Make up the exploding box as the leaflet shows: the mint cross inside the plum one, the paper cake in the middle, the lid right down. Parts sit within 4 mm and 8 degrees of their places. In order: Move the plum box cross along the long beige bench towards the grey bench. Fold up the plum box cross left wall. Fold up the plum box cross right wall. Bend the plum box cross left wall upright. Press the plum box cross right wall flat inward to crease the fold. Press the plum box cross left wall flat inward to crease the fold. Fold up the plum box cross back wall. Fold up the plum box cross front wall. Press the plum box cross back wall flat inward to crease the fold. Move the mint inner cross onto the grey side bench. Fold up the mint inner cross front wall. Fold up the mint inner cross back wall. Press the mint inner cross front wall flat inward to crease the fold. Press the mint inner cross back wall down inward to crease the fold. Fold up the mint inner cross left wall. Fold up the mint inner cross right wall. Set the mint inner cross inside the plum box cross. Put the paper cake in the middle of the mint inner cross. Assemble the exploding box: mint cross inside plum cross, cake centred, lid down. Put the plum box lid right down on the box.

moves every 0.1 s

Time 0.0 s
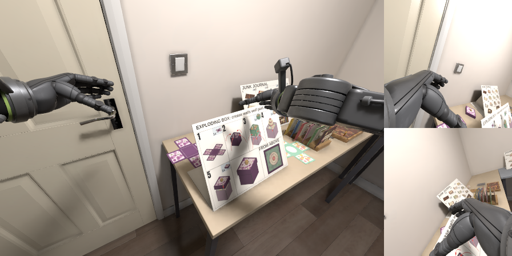C532 R544538355443544569578502563080t513490603i518589604m503590605r489590602l476588586e614531272 L453525325580543542535523409081t513510603i518411604m503411605r489410602l476412586e377566265 E499532

R500499499 L500499499
E490502
E466509
E432518
E399527
E375532
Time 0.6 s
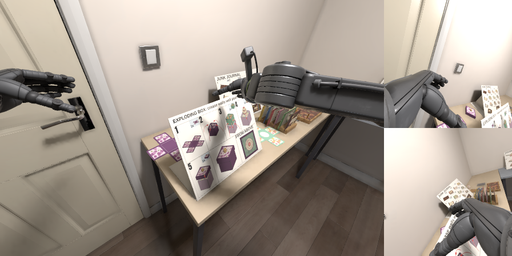C536 R516537362430544556563502578080t513490603i518589604m503590605r489590602l476588586e602530296 L434523313569543558554523419081t513510603i518411604m503411605r489410602l476412586e372564239 E487535

E366535
E374532
L501500499 E398526
E435517
hold
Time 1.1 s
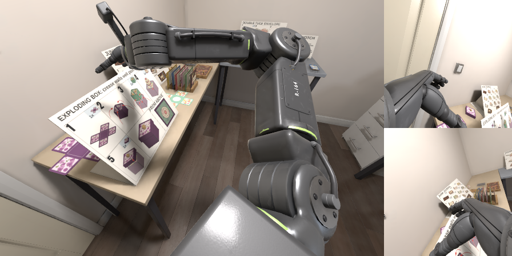C544 R438534351410544506508502600080t513490603i518589604m503590605r489590602l476588586e547527344 L398521264524543587590523463081t513510603i518411604m503411605r489410602l476412586e389561168 E453544

hold
hold
hold
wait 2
L501499499
R501495499e500496500 L501495499e500496500
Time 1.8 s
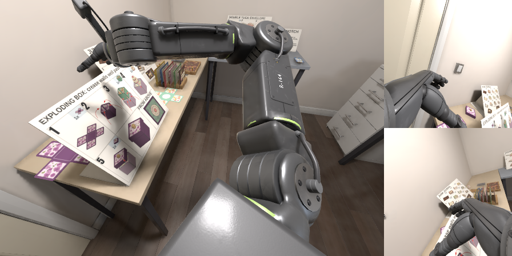C545 R433534348410544502504502600080t513490603i518589604m503590605r489590602l476588586e542527346 L397520259521543588592523467081t513510603i518411604m503411605r489410602l476412586e392561163 E450545

R501488499e500488500 L501487499e500488500
R501478499e499480500 L501477499e499480502
R501470499e499474500 L501469499e498473504
R501467500e499472500 L501468499e498471504
R501469500e499472500 L501470500e499472503
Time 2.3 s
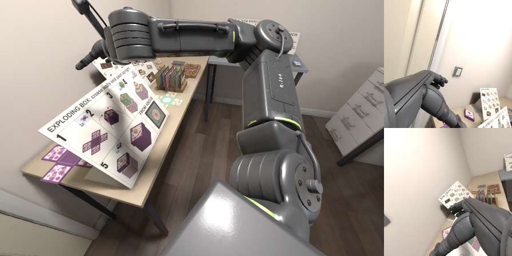C545 R433532348410544502504502600080t513490603i518589604m503590605r489590602l476588586e541527346 L397519259521543588592523467081t513510603i518411604m503411605r489410602l476412586e391561164 E450545

R501472500e500472500 L501473500e500473500
R501479499e500475501 L501478499e502476497
R501487499 Le502485496
hold
hold
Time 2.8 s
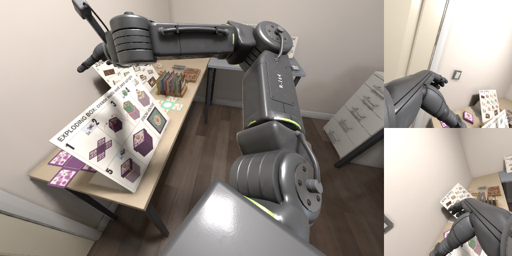C545 R433534348410544502504502600080t513490603i518589604m503590605r489590602l476588586e542527346 L396520259520543588592523467081t513510603i518411604m503411605r489410602l476412586e392561163 E450545

L501499500
hold
hold
hold
E504500
E522502
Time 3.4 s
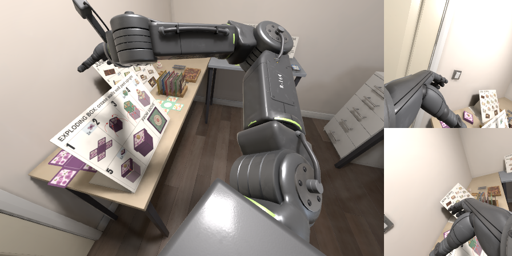C545 R434534348410544503504502600080t513490603i518589604m503590605r489590602l476588586e542527346 L397520260521543588592523467081t513510603i518411604m503411605r489410602l476412586e391561164 E450545

E553505
E588509
E618512
E634513
R501499499 E633513
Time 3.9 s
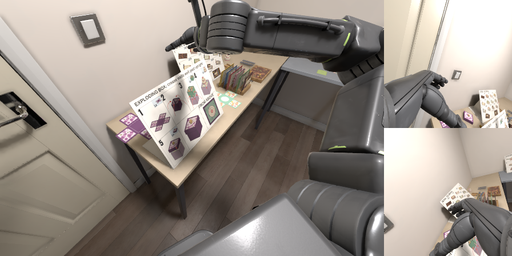C548 R498533366423544546552502585080t513490603i518589604m503590605r489590602l476588586e592526311 L423519306561543567564523427081t513510603i518411604m503411605r489410602l476412586e372560224 E479548

E616512
E584509
hold
hold
hold
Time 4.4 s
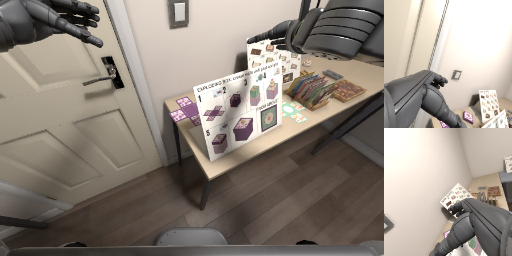C550 R545532358444544570579502562080t513490603i518589604m503590605r489590602l476588586e614525274 L454519329580543541534523409081t513510603i518411604m503411605r489410602l476412586e377560270 E500550

hold
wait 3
Lt503499501i500498499
Lt526483502i501492496m500494499r500498499
Lt547457492i503479488m500485496r499490496l498497498
Lt547433476i504472481m500470488r498483493l495492494
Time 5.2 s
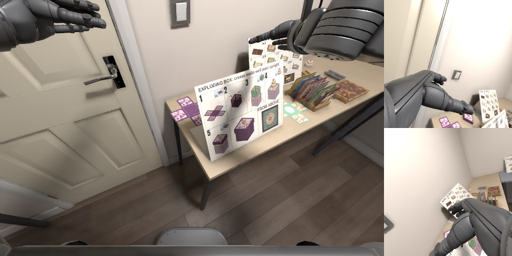C550 R546532358444544570579502561080t513490603i518589604m503590605r489590602l476588586e614525273 L454519329580543541534523409074t547487603i519400599m503401603r489404600l476411585e377560270 E500550

Lt519423461i504475480m500471486r496473483l492487489
Lt493439465i502486487m500476485l492486486
Lt483465479i501494494l494490490
Lt486486492m500497497r499498498l497498497
Lt494501503i496512510m500517512r500507506l499499498
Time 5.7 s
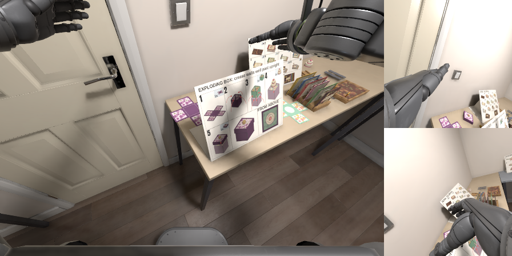C550 R546532358444544570579502561080t513490603i518589604m503590605r489590602l476588586e614525273 L454519329580543541534523409025t550415564i522382585m503373588r485381585l467399574e377560270 E500550

Lt494514509i492542523m500558516r502536517l501515511
Lt488527510i493567521m501584489r505572503l507546512
Lt478536504i497565509m502572465r506575472l513566491
Lt475533496i500541499r504549457l512554467
Lt481523496m501509480r502517466l510526466
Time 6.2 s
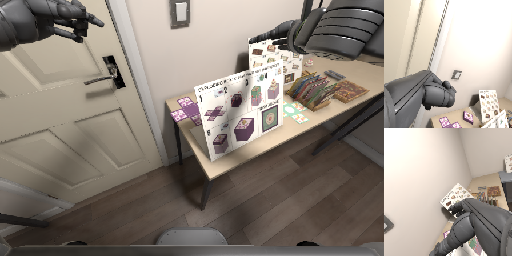C550 R546532358444544570579502561080t513490603i518589604m503590605r489590602l476588586e614525273 L454519329580543541534523409000t526453572i515456606m505463568r491465565l480467562e377560270 E500550

Lt490512496i500507498m501502493r501503487
Lt495506497i500505498m500500496r500501495l501501495
Rt503501501i500502499 Lt498502498r500500497l500499497
Rt526517502i501508496m500506499r500502499 Lt499501499i500501500
Rt547543492i503521488m500515496r499510496l498503498 Lt499501499i500500501m500500499l500499498
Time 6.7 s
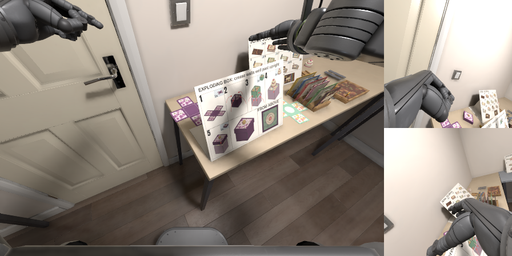C550 R546532358444544570579502561080t526497605i518591603m503593605r489591602l476588586e614525273 L454519329580543541534523409000t519462568i515461604m505463563r492466556l481467551e377560270 E500550

Rt547567476i504528481m500530488r498517492l495508494
Rt520577461i504525480m500529486r496527483l492513489 Li500499500
Rt493561465i502514487m500523485r497519487l492514486
Ri501506494r498510492l494510490 Li500499500
Rt489512494m500503497r499505495l497503497
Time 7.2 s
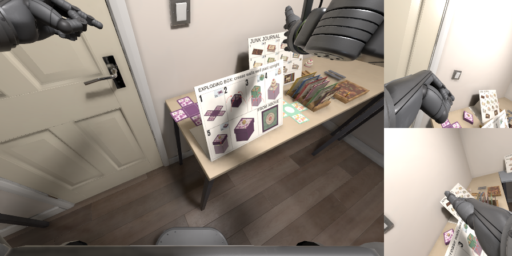C550 R546532358444544570579502561026t554583564i522618585m503627588r486617586l467602574e614525273 L454519329580543541534523409000t518463567i515462604m505464563r492466556l481467550e377560270 E500550

Rt493499503i496488510m500485511r500498502l499502498
Rt493485509i492458523m500445517r501466515l501484511
Rt486473510i492433521m501417491r504426503l508451512 Li499497501
Rt477464503i496436509m502427468r506422473l513433489
Rt474466495i500459499m501461462r505450457l511447467 Li500499501
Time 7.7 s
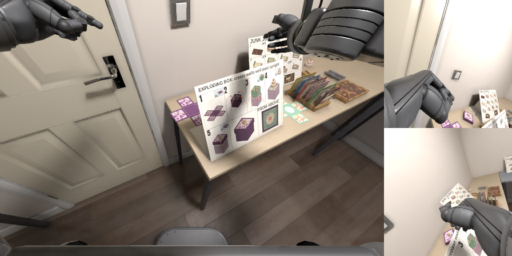C550 R546532358444544570579502561000t533556574i513550607m504541579r490540580l474543579e614525273 L454519329580543541534523409000t518463567i515461604m505464563r492466556l481467550e377560270 E500550

Rt482477495r503483466l508476465 Li500499500
Rt491489496i500497499l504497481 Li500499500
Rt495496498i500501500m500499495r500499495
Rt497499498i500501500m500500496l501500498 Le497495495
Rt498499499l500500499 Le492484485
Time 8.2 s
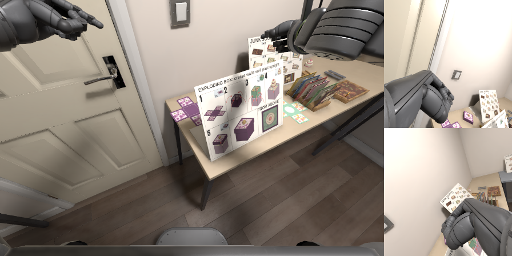C550 R546532358444544570579502561000t520537570i515540604m505536563r492533556l481532551e614525273 L454519329580543541534523409000t518463567i515460604m505464563r492466556l481467550e377559270 E500550

Rt499499499i500501500 Le487477476
Rt499500498i500501500 Le486473473
Ri500501500e500501501 Le489474474
Rt499501498i500501500 Le492477476
R504503497501498497500i500501500 L501504502501501501500
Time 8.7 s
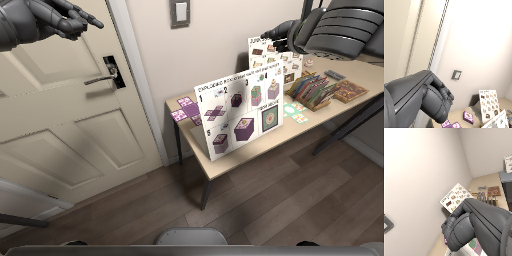C550 R546532358444544570579502561000t519536569i515537604m505536563r492533556l481532550e614525274 L455519329580543541534523409000t518463567i515460604m505464563r492466556l481467550e373550261 E500550

R512510491502494490500i500501500 L506515510502502503500
R523520484503489481500t499501499i500501500 L512529519503505506500e502506507
R534531477504483472500i500501500 L518544529504507509500e505513515
R542539471505479465500 L523555536505508512500e508518522
R546544467505476461500i500501500 L525562540505509513500
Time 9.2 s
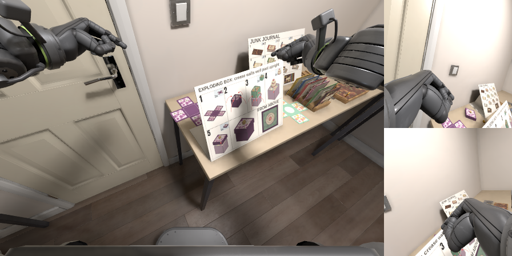C550 R556543351447557563563477574000t518536569i515537603m505536563r492533556l481532550e622534263 L460533338579549537524530408000t518463567i515460604m505464563r492466556l481467550e374552263 E500550

R548546465506475458500 L526565543506510514500
R548547465506474457500 L526566543506510514500
R548547464506474457500 L527567544506510515500
R548548464506474457500 L527567544506510515500
R548548464506474457500e493537434 L527568544506510515500
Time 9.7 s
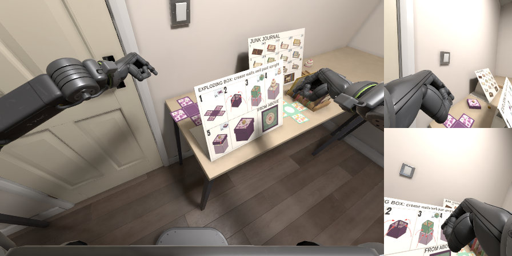C550 R575562337466578553513448584000t518536569i515536603m505536563r492533556l481532550e628555235 L470559355573562530505539408000t518463567i515460604m505464563r492466556l481467550e380562275 E500550

R548548464506474457500e489527439 L526568544506510514500
R547547465507474457500e487517446 L526568544506510514500
R544544467507476460500e487509453 L526567544506510514500
R539538471506478464500e488507463 L526567544506510515500
R531530477504483471500 L526566544507510515500
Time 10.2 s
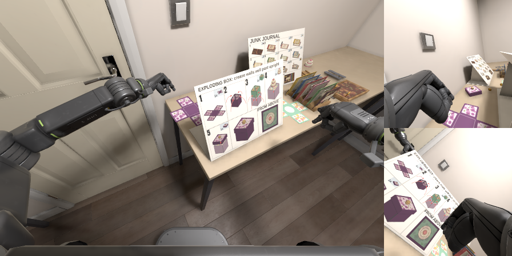C550 R594580325493584554458449575000t518536569i515536603m505536563r492533556l481532550e623563214 L480585373564572525484545412000t518463567i515460604m505464563r492466556l481467550e392570288 E500550

R521521483503487479500 L526566544507510514500e543497537
R512512490 L526564542506509514500e547486539
L523562538506508513500e553471543
L517558533505506511500e555467538
L510554526505504508500e553475530
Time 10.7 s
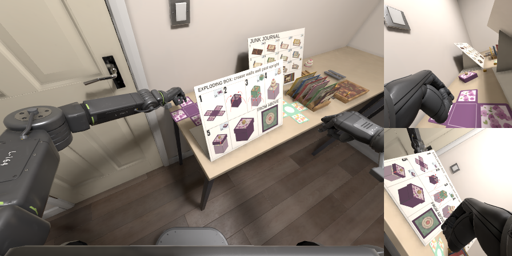C550 R598584322500584555445454570000t518536569i515536603m505536563r492533556l481532550e621565209 L489611387555580522465546418000t518463567i515460604m505464563r492466556l481467550e410564303 E500550

L503548517504502505500e543494520
L500541510e531509510
L498533504e520516505
R498499499 L499525501e514515502
L499520500e511513501
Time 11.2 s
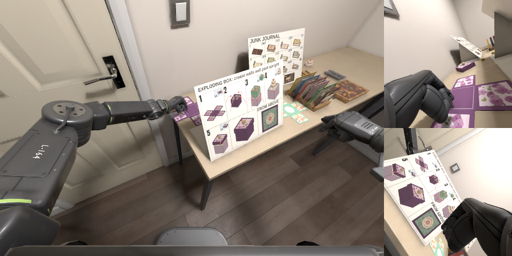C550 R598584322500584555445454570000t518536569i515536603m505536563r492533556l481532550e621565209 L490626391553582524463548420000t518463567i515460604m505464563r492466556l481467550e422565308 E500550

L499516499
L499511499
hold
Li499497501
hold
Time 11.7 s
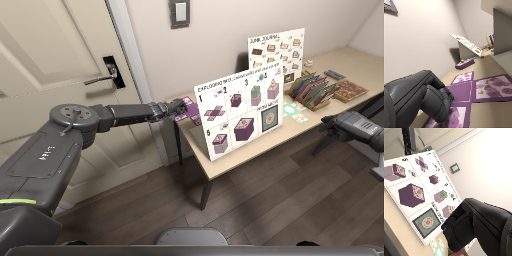C550 R598584322500584555445454570000t518536569i515536603m505536563r492533556l481532550e621565210 L490629391553581524463548420000t518463567i514459605m505464563r492466556l481467550e424567309 E500550

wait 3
R499499499 Li500499500
hold
hold
L495502497i500503499
R499499499 L490503495i500504499
L484503494
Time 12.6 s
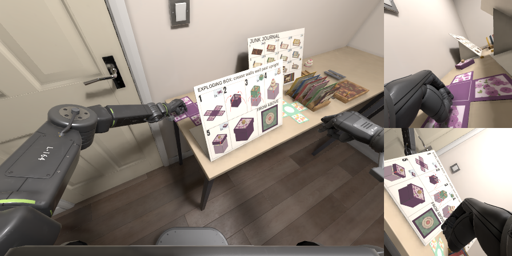C550 R598584322500584555445454570000t518536569i515536603m505536563r492533556l481532550e621565210 L488630390553581525463548420000t518463567i514457605m505464563r492466556l481467550e423567308 E500550

L481503493i501505498
L481502493i501506498
L482502493i501507497
L487502494
Li501507497
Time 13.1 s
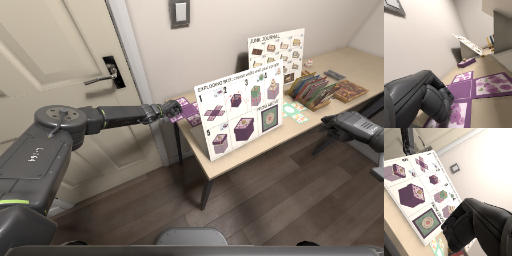C550 R598584322500584555445454570000t518536569i515536603m505536563r492533556l481532550e621565210 L482629388553581525463548420000t518463567i514459604m505464563r492466556l481467550e417567307 E500550

L496503497i501506497
Li500502499
Li501508497
Li502509497
Li502510496
L496503497i502509496
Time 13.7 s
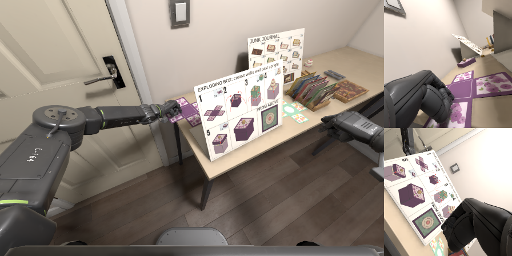C550 R598584322500584555445454570000t518536569i515536603m505536563r492533556l481532550e621565210 L482629388553581525463548420000t518463567i516460604m505464563r492466556l481467550e417566307 E500550

L494502496i501511495
R499499499 L494500496
L495497497
L497492498i502510495
L498485498
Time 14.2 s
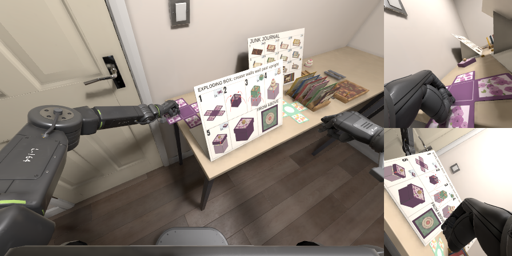C550 R598584322500584555445454570000t518536569i515536603m505536563r492533556l481532550e621565210 L481629387552582524463547420000t518463567i516468601m505464563r492466556l481467550e415566306 E500550

L497473496i501503499
L494466494499499500500i499496502
L495471493496495498500i499494503
L498482492492492496500i499494502
L497492493489489494500
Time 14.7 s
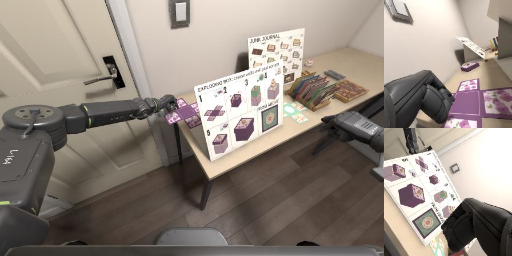C550 R598584322500584555445454570000t518536569i515536603m505536563r492533556l481532550e621565210 L480619386553582524467545417000t518463568i515463604m505464563r492466556l481467550e408565302 E500550

L494495495488487494500i500499501
L491496497488485494500i500499501
L491496497487484493500
L490497494480476490500i499498501
L487497491473468486500i500499500
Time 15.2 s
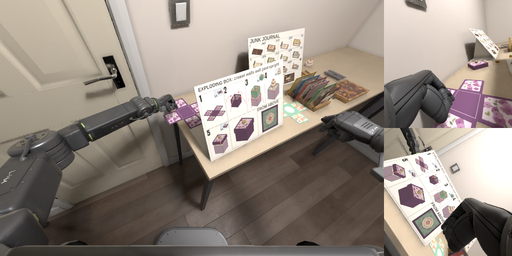C550 R598584322500584555445454570000t518536569i515536603m505536563r492533556l481532550e621565210 L478618384556581519488531406000t518463567i515462604m505464563r492466556l481467550e405579295 E500550

L483498488467460483500
L480497487464456482500i500499500
L480498486462454481500
L480498485461454481500
L481499484461455481500
